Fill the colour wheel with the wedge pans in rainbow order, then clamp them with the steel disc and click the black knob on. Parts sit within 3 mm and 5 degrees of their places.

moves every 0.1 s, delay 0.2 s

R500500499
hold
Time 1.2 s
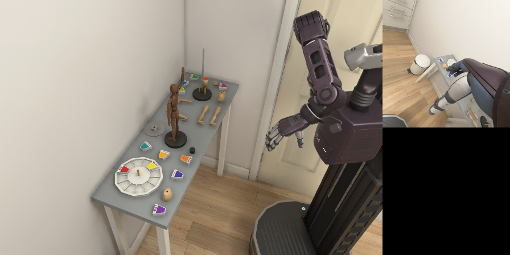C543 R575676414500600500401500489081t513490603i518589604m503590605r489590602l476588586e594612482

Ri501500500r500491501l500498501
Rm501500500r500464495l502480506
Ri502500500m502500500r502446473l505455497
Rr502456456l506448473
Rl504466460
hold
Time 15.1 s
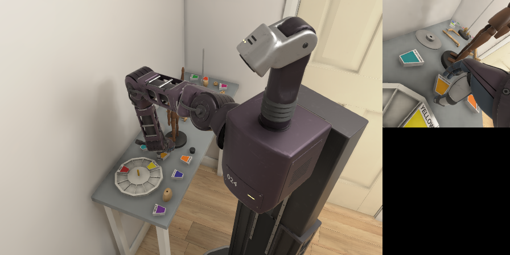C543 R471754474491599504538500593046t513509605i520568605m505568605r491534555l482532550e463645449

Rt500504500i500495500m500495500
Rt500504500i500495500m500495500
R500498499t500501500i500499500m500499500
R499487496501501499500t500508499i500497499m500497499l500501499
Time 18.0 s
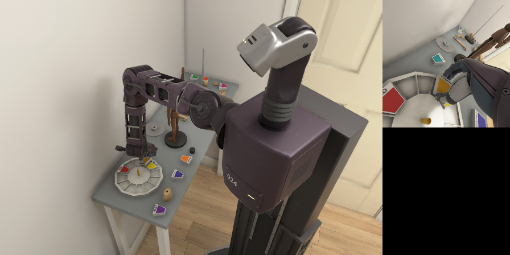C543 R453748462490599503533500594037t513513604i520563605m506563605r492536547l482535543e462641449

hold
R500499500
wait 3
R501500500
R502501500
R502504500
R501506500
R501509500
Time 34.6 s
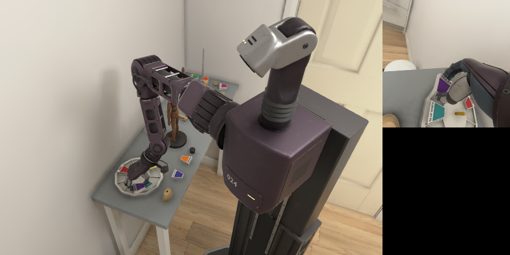C543 R450742424500600497408499460037t512514604i520564605m506564605r492535548l482534543e467635455

R476506517501486501500r499501499l500501499
R479507515501488500500
R481508513502489500500
R485508510501491500500
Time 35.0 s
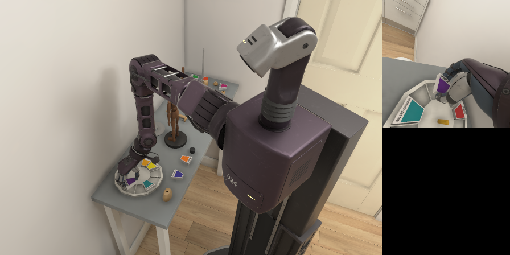C543 R441744431500600498417499444037t512514604i520564605m506564605r491536547l482535543e467636455

R489507507501493500500
R492506505501495500500
R496503502501497501500
hold
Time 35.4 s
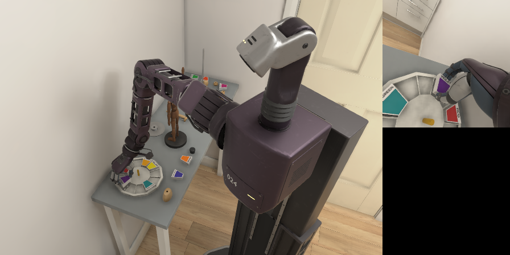C543 R436748435500600500423500436037t512514604i520564605m506564605r491536547l482535542e470640457

hold
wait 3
R501499498
hold
hold
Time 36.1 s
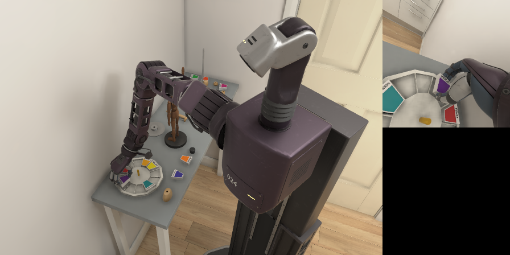C543 R435748435500600500424500435037t512514604i520564605m506564605r491536547l482535542e470641457

hold
R501500498500499499500
R500501498
R500504498
R500508498
R501510499
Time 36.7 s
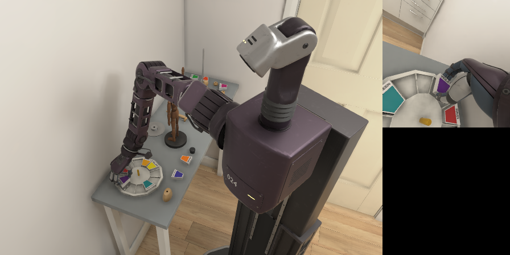C543 R435748435501600500424500435037t512514604i520564605m506564605r491536547l482535542e471642457

R501509499
R501506499
R501504498
hold
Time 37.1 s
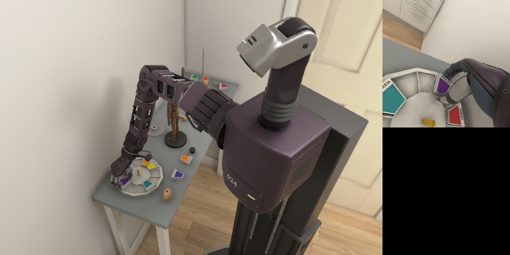C543 R435752435501600500424500435037t512514604i520564605m506564605r491536547l482535542e473646457

hold
hold
Rt500514498i500493499m499493498
Rt500505500i500498500m500498500
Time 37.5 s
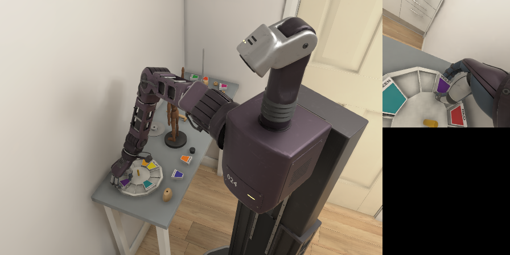C543 R435753435501600500424500435037t512514604i520564605m506564605r491536547l482535542e473647457

R501498499t500499500i500501500m500501500
Rt500497500i500503500m500503500
Rt500496500i500505500m500505500
Rt501495500i500505500m500506500r500500503l500499503
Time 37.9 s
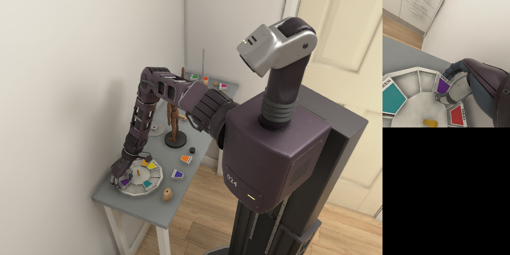C543 R435753435501600500424500435041t512512604i520565605m505565605r491536547l482535542e473647457

Rt501497500m500504500r500499503
Rr500498506l501498505
Rr500499503l500499502
Rl501498503
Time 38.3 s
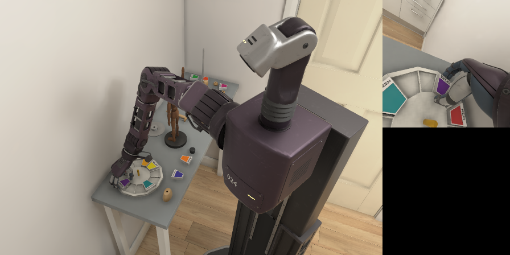C543 R435753435501600500424500435050t513508604i520570605m505570605r491535550l482534546e473647457

R500498499t500501500r500500502
R500494499500501500500l501499502
R502488498499502500500
R505482498499505500500r500500502
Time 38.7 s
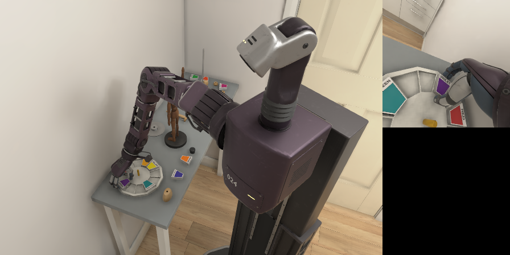C543 R435752435501600500424500435049t513508604i520570605m505570605r491534553l482532549e473646457

R510478498499508500500t500497500i500503500m500502500l500501501
R517478500499512499500
R523481503499514499500i500502500
R529486507500517499500t500499500
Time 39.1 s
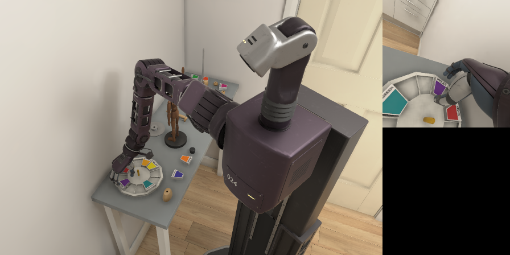C543 R438745435501600498418500442053t513507604i520572605m505572605r492534555l482533550e467636455

R534489509500518500500e494491496
R538494510501520500500e501498502
R541497511500521500500e507505507
R542501510500521499500
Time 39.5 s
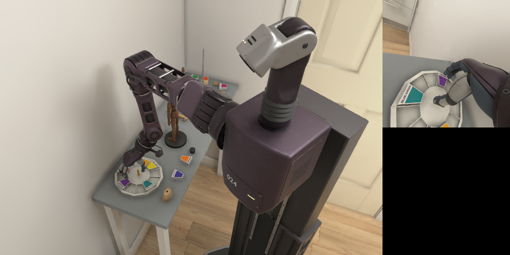C543 R450740438501600498407500463054t513506604i520573605m505572605r492534555l482533550e464631453

R543503510500521499500
R543506509501522499500e519517511
R543507509501522500500e520520512
R540508506501521500500
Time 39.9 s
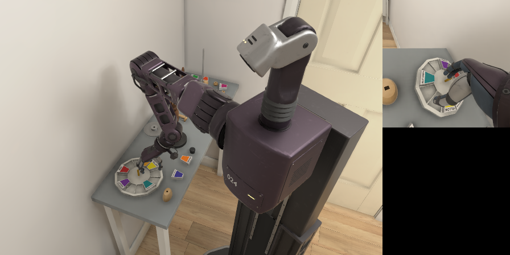C543 R467741443501600498400501491054t513506604i520573605m505572605r492534555l482533550e469635457

R538508506501519500500
R534508505501517500500
R530507504501514500500
R522505502501511500500
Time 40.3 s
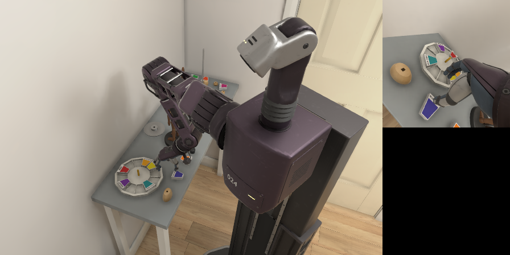C543 R481744446500600499402500517054t513506604i520573605m505572605r492534555l482533550e477643461

R516503501501508500500
R509502500501505500500
R504501499
hold
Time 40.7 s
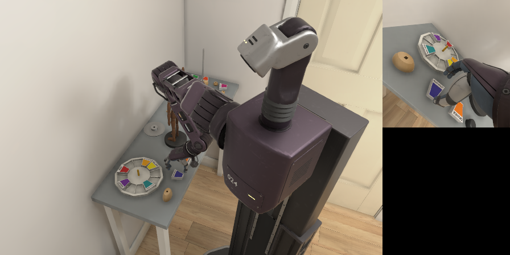C543 R488746447500600500404500529054t513506604i520573605m505572605r492534555l482533550e482647463

hold
hold
hold
R498500499
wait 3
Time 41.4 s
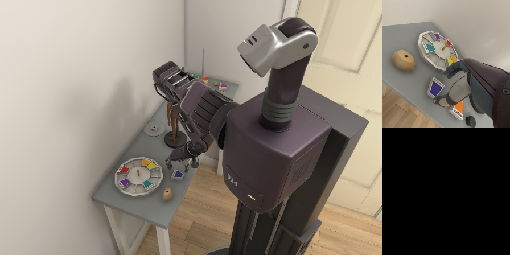C543 R488746447500600500404500529054t513506604i520573605m505572605r492534555l482533550e482647463

R500501499
R500503499
R500509499
R500514499
R500517499
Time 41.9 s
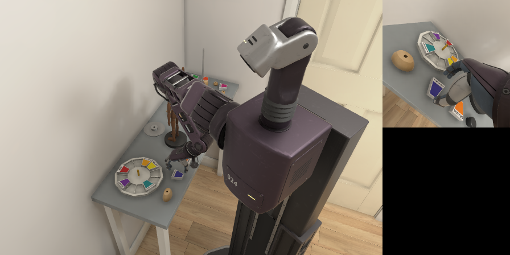C543 R488747447500600500404500529054t513506604i520573605m505572605r492534555l482533550e483648463

R500517499t500505500i500495500m500495500
R500512499
R500507499t500505500i500495500m500495500
R500502499500500500500t500505500i500495500m500495500
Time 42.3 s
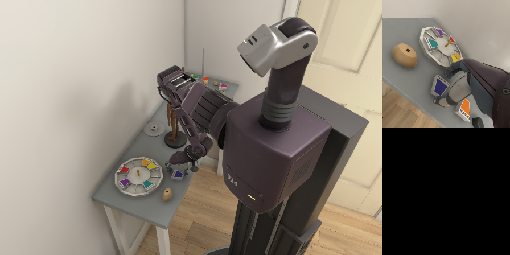C543 R488754447500600500404500529050t513508604i520570605m505570605r492534555l482533550e487653463

Rt500504500i500495500m500495500
Rt500504500i500495500m500495500
R500498498t500499500i500498500m500499500
R499492498500497500500t500507499i500498500m500497499
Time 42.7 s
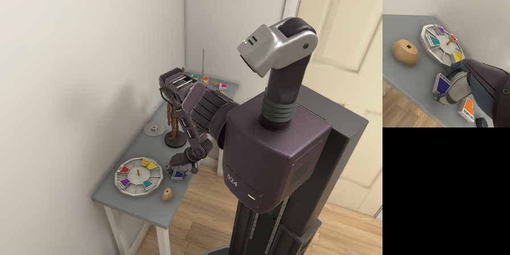C543 R488755447500600500404500529040t513512605i520565605m505565605r492534555l482533550e487653463

R498484498500493500500t501514498i499495499m500495498r500500498l500500498
R494480498500488500500t501520496i499492498m500492497l501500498
R490479496500484500500r500500497
R483481494499479500500t501519497i499490499m499490498l501500498
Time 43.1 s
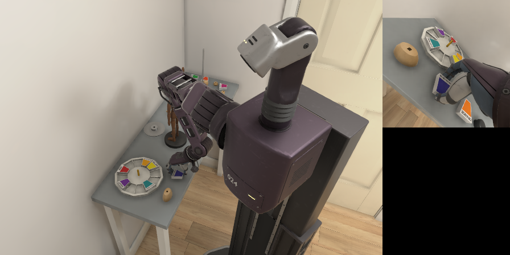C543 R488751447500600500403500524038t513513604i520564605m506564605r492534554l482533549e484649463

R478484492499475500500r500500498
R472488491499472500500r500500498l500500498
R469491489499471501500t501519496r500500498l500500498
R466494487499469501500
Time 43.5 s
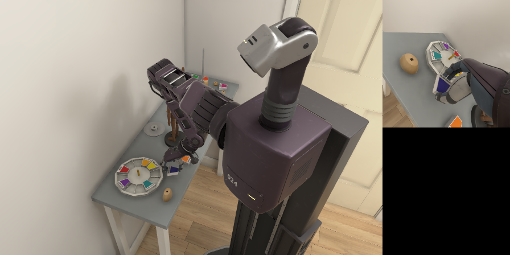C543 R481744445500600499400500495037t513514605i520563606m505563605r492534552l483533547e475641460

R465496486499468500500r500500498l500501498
R463498485499468500500
R463500485499468500500
R464502484499469500500r500501498l500501499
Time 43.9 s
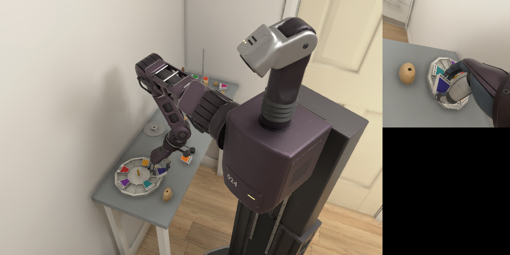C543 R468742440500600497411499455037t513514605i519563606m505563605r492534550l482533545e468635456

R466503485500470501500
R468504486501472501500
R471506487501475501500
R475508488501478501500
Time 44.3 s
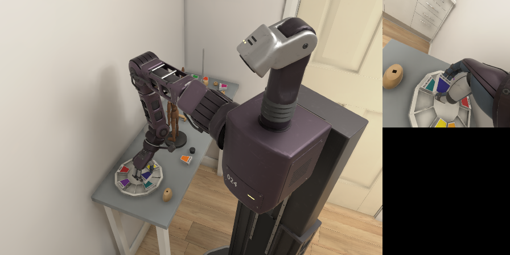C543 R454743435501600497436499423037t513514605i519563606m505563605r492535548l482535543e466634455

R479508490501481501500r500501499
R484508492501485501500
R489506494501489501500
R495504496501494500500
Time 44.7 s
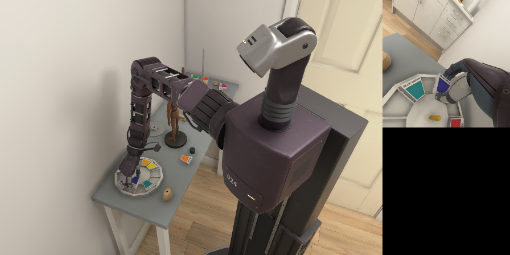C543 R444746431500600499460499408037t513514605i519563606m505563605r492535547l482535543e468640455

hold
hold
hold
hold
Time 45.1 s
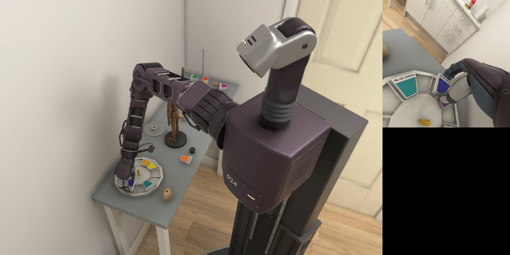C543 R442748430501600500467500406037t513514605i519563606m505563605r492536547l482535543e468642455

hold
R501499500
R502499500
hold
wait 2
